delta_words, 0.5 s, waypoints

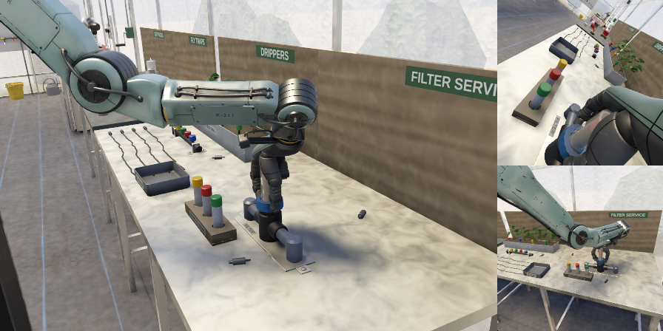R 26 398 867, 1 100 0, -27 0 96, 49, tips 20 21 148, 31 90 150, 7 90 150, -14 51 68. Base. Camera 500, -2 35 94, 100 5 0

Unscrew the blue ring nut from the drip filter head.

R up 1 ccw 26 close 15t501539489i497479495m500481494r500501500 B500500500
